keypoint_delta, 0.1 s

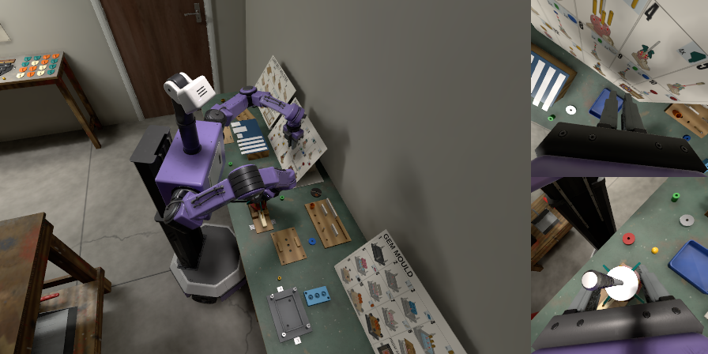R 5 1037 734, -54 81 21, 36 0 93, 67. L 174 970 994, 7 99 7, 68 0 -73, 13. Base. Camera 1171, 3 78 63, 100 -4 0

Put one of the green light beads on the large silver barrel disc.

R510485496 L500500500 B500500500
